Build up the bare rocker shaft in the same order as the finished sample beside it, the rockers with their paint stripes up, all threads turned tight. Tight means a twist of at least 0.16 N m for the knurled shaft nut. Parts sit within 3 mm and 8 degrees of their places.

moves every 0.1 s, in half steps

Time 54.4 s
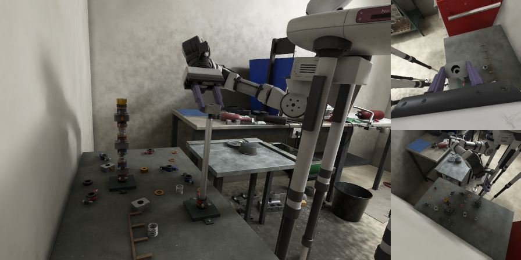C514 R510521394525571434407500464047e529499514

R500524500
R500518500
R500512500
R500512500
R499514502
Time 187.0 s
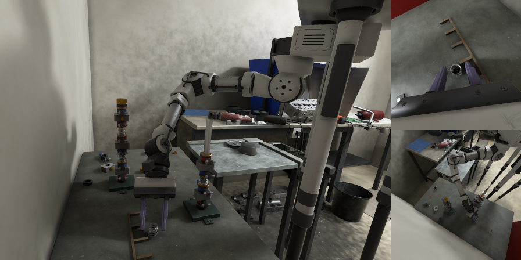C514 R477597367507571430401500490043e499508480

hold
R500500500500500500460
R500500500498500499460
R500500500498500499460
R500500500500500500464
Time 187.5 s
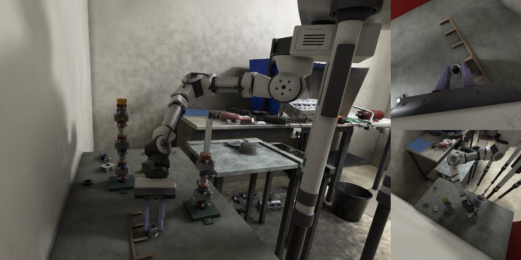C514 R477597367507571430401500490025e499509480

hold
hold
hold
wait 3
R500474500
R500444500
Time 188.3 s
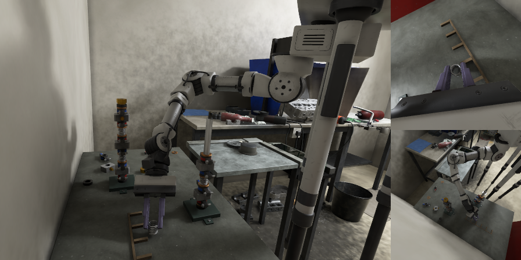C514 R477593366507571430401500490025e499507480

R503418499500494500500
R508404498500488500500
R516396493500482500500
R524394492500476500500
R530394490500472500500
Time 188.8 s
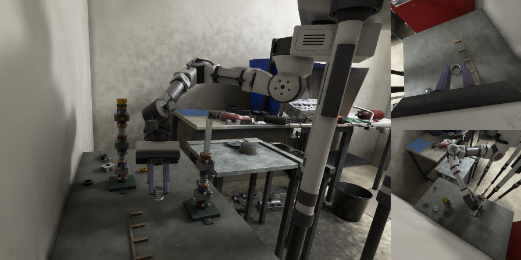C514 R481566365517571432403499475025e501495484

R533394492498472499500
R538396496499470497500e504470498
R542398498501468498500
R544398502500468500500
R544398509498468499500
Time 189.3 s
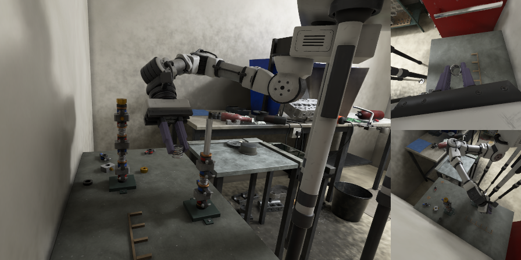C514 R492538364535571439414499449025e502486484

R546402522498468499500
R546406531501468498500e510472506
R548416547501470498500e518472516
R548428559501474498500
R546448566500478500500
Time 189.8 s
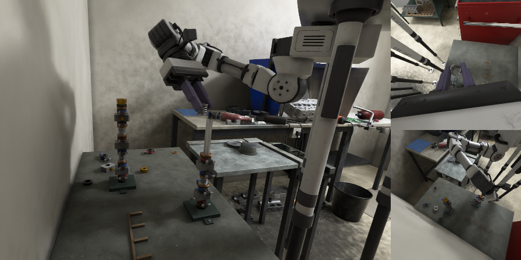C514 R505516376550571451430500429025e507480487

R540468568500482500500
R537488558499486497500
R533502545499490497500
R526510530e520504524
R519508519
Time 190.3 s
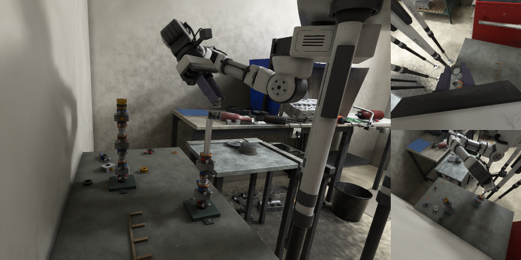C514 R514514388555571455437500423025e514482497

R511506509
hold
hold
hold
hold
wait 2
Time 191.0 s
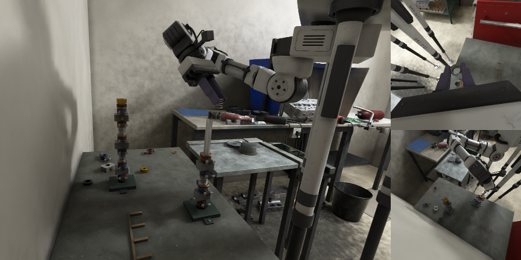C514 R515515389555571455437500423025e515482498

R493500512
R485502524
R483506527
R483510523
R488512516502500501500
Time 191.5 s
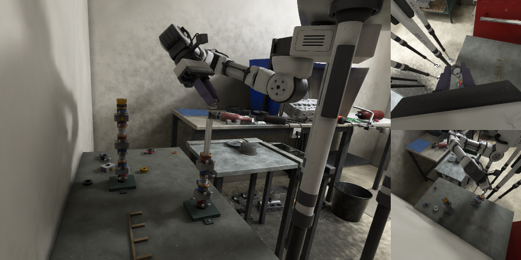C514 R511516394555571455437500423025e517484501

R495516508
R499522502
R500524500
R500522500
R500518500
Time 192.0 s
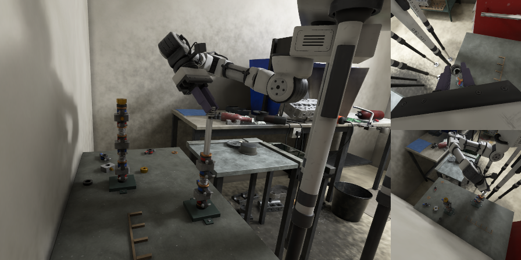C514 R511522395555571456437500423025e517486502

R500514500
R500512500
R500514500
R500520500e500502500
R500530500
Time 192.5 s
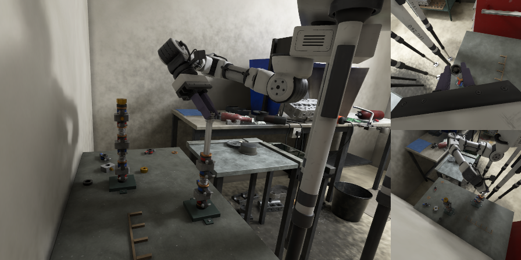C514 R511526395555571456437500423025e517488502

R500542500
R500560500
R499574502
R499574502e498532503
R500564500e497526501
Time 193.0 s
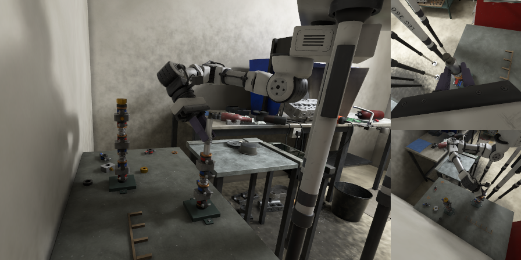C514 R511544395555571456437500423025e516496503

R500546500e499516502
R500528500
R500516500
R500510500
R499506502
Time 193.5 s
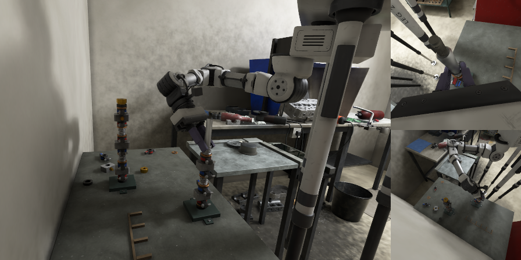C514 R511549395555571456437500423025e516499502

R499504502
hold
hold
R500504500502500501519
hold
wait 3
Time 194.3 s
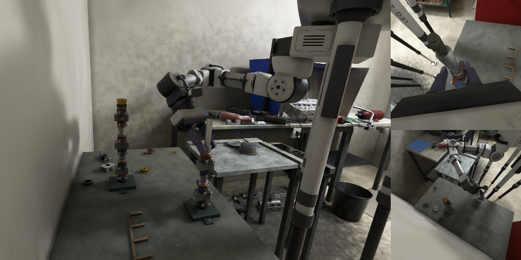C514 R511550395555571456437501423044e516499502

hold
R491486506
R477466518498500499500
R464454532
R456456541500502500500
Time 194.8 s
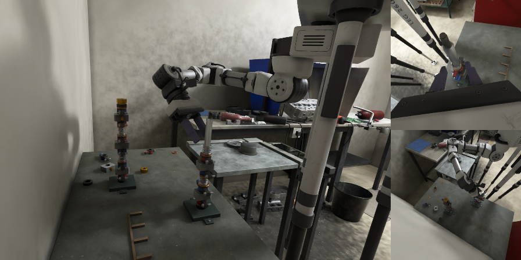C514 R506543400555571455436500423044e517497504

R454470554500506500505
R454492573500510500500e539494532
R459510588500514500500e551502539
R465522596500516500500e559510542
R469530601500518500500e565514543
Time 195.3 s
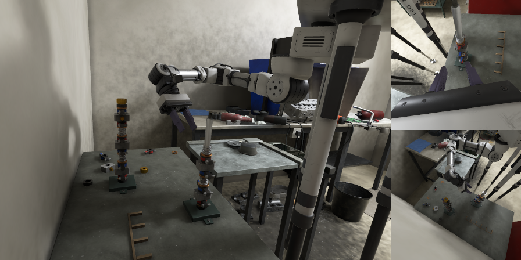C514 R495543422549571449428500431044e529497513

R472532601500518500500
R475534600502520501500
R477538601502520501500
R478538602500520500500
R479540600501522498500
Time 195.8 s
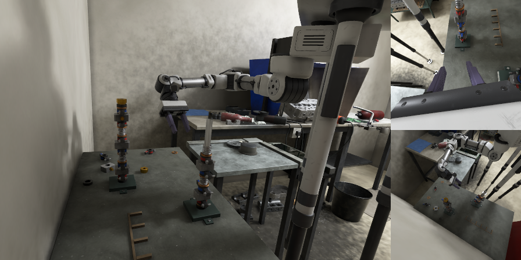C514 R489553450538570440416500446049e546503522

R479540600503522499500e550510517
R482540600502522501500e544512513
R482540600500522500500e540516511
R482542600500522500500e531520507
R481544602502522501500e527522505
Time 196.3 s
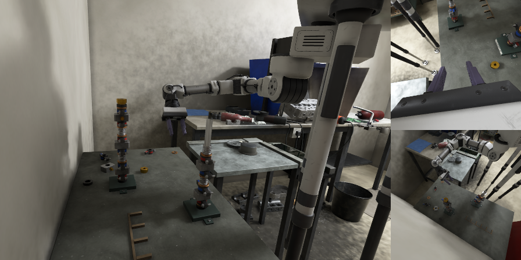C514 R485564477525571434407500464049e558507525

R484542601502522501500e517518503
R485544599500520500500
R484544601502520501500
R485546599502518501500
R488546599502516501500
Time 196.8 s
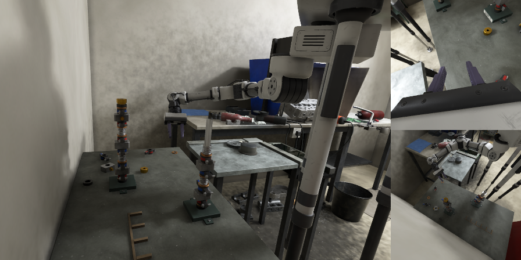C514 R482576504512571430402500482049e560513525

R487546591500514500500
R488544582501512498500
R489542566503508499500
R491536551502504501500
R495530535
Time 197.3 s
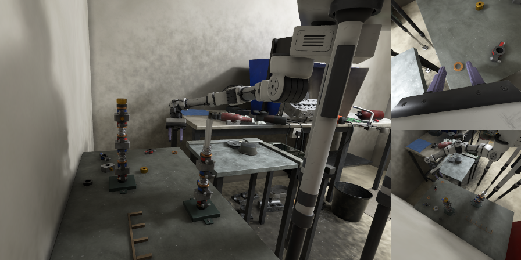C514 R480586523507571429400500490049e552520522

R496524518
R499516506
R499508502
R500502500
hold
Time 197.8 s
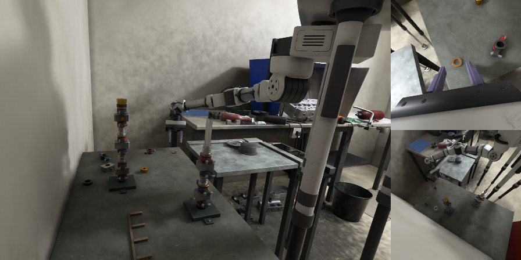C514 R480589525507571430401500490049e549522520

hold
hold
R500514488
R502528475
R504536467
R504534467
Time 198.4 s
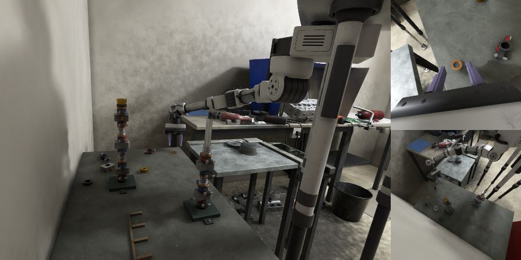C514 R480594521507571430401500490049e551525521

R504530472
R501522479
R500512488
R501506494
hold
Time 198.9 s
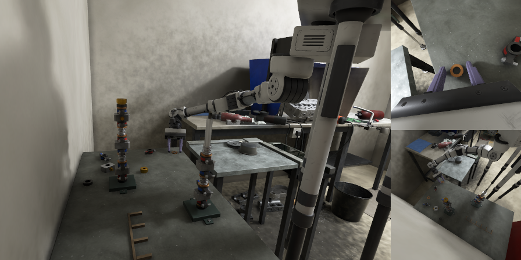C514 R481599516507571430401500490048e553527521

R500506496500500500460
R500506496500500500460
R500506496500500500460
R500506496500500500460
R499506497500500500469
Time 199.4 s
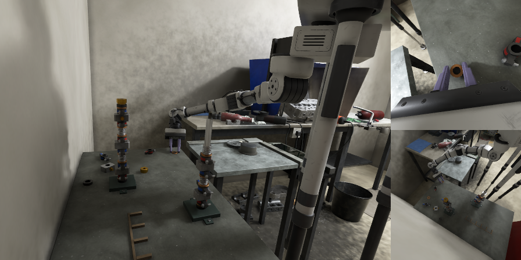C514 R481599516507571430401500490030e553527521

hold
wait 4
R501476498e506480509
R501444498
R503420488500496500500
R508416472500490500500
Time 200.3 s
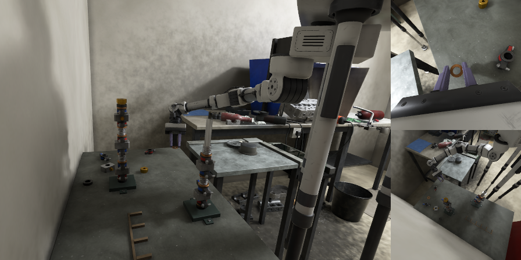C514 R481589514508571430401500489030e556521523

R514416452500484500500
R520418435498480499500
R522420427498478499500
R525422423498476499500e506454506
R526426422498474499500
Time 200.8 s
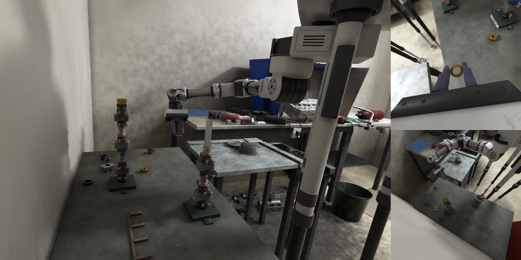C514 R486567497521572433404500471030e561509526

R525428419498472499500
R526430417498470499500
R526432417498468499500
R529434417498468499500
R529436417500468500500e470464491
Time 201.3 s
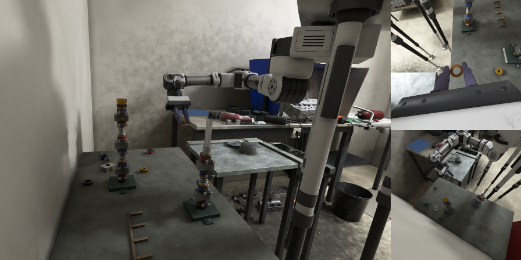C514 R492549475539571441416501446030e558499525

R528436414500468500500e465460488
R528438414498468499500e462464485
R530442415498468499500
R530444415498468499500
R530446410498468499500
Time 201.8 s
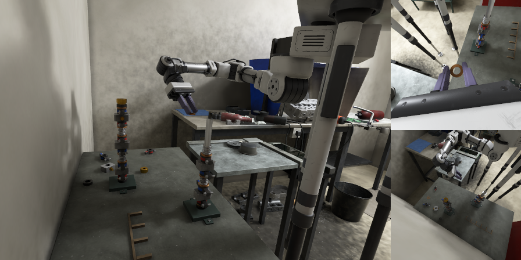C514 R500532452554571456436501423030e547490521

R530448410498470499500e440468467
R530450410500470500500
R531454409500470500500
R532458407498472499500
R533462405498474499500e430474442
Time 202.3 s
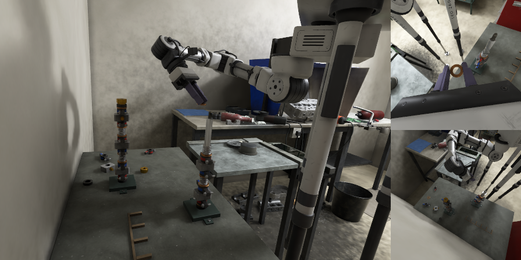C514 R507519427565571473460501408030e529482510

R533470405500476500500e432472436
R535478404500478500500e432478431
R532488411498480499500e438484430
R527498420498484499500
R521506433498488499500
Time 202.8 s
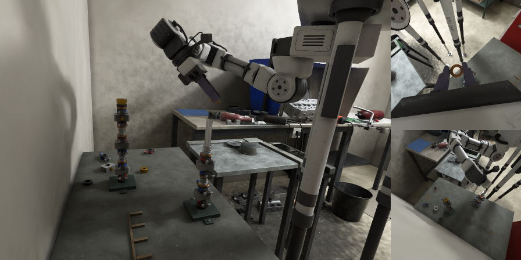C514 R515515402569571486480501402030e511477492

R518510445500492500500
R513510461500496500500
R510510473
R504506486
hold
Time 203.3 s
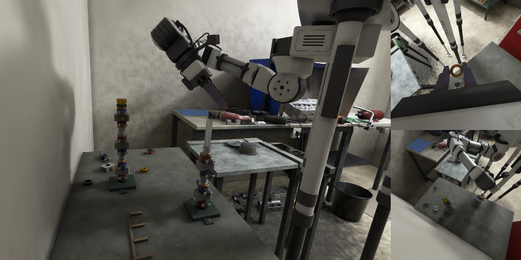C514 R519517392570571489484501401030e505477484

hold
R500500500
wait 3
R486500508
R473502514
R469504516e502502504
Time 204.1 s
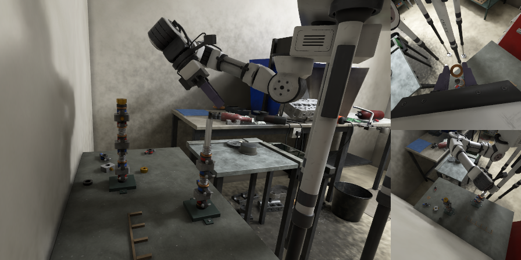C514 R516517394570571489484501401030e505478485

R473508514e502500504
R483512508
R491516504
R496522502
R500524500
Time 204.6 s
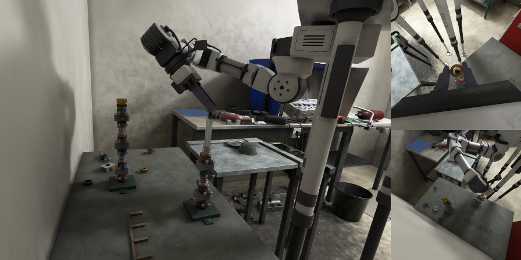C514 R511521396570571489484501401030e505480485

R500522500
R500518500
R500514500499500502500
R500512500
R500514500
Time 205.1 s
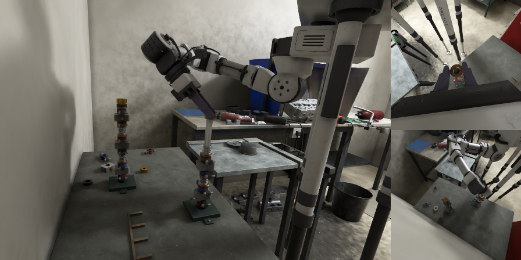C514 R511525396569571489484500401030e504483486

R500520500
R500532500e497512501
R500542500e496516500
R500558500e494524499
R500570500e492534497
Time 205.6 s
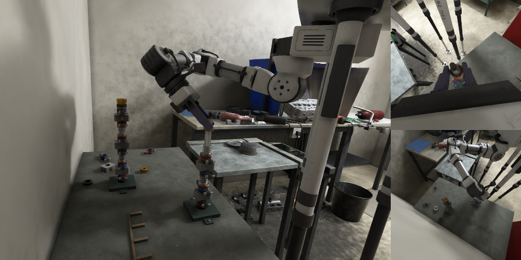C514 R511535396569571489484500401030e503487486

R500558500e494530499
R500536500e497518501
R500520500e498508499
R500512500500500500500
hold
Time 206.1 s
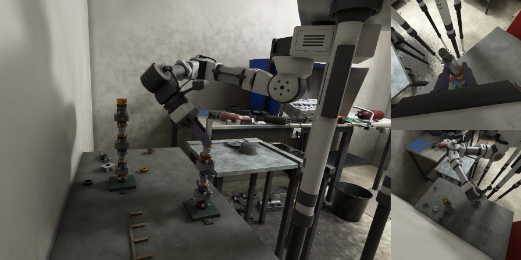C514 R511545396569571489484500401030e502492485

hold
R500504500500500500519
hold
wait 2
R500504500
hold
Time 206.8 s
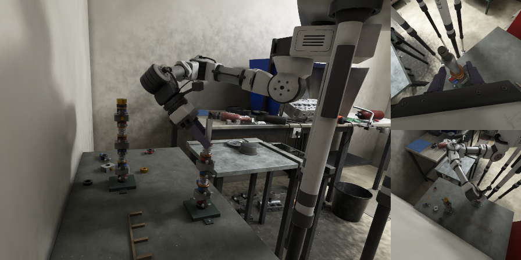C514 R511545396570571489484500401049e502492485

R490488501
R472466504
R451450507500504500536
R433442510500510500500
R426442513500520500500e508470503
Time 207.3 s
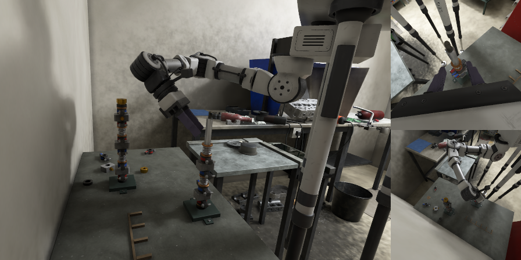C514 R502536397569571486480500402049e503489485

R429448515500530500500e515472514
R436450519500536500500e521474523
R441454519500536500500e525476528
R445456520500536500500
R449458520500538500500
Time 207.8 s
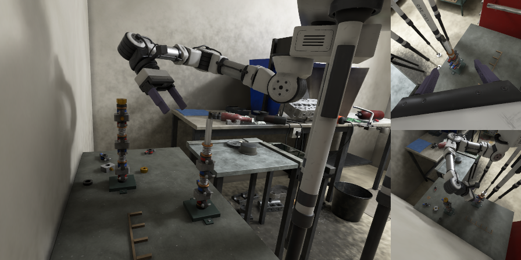C514 R485523403562571466451500413085e508482490

R451458521500538500500
R454460525500538500500
R456464524500538500500
R457466527500538500500e532474525
R459468528500538500500
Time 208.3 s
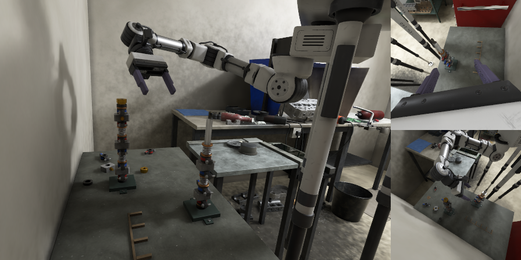C514 R472512410546571446424500435085e516476497

R462470530500538500500
R463472533500536500500
R463476536500536500500
R465478537499538502500e533504530
R467480538499538502500e533508530
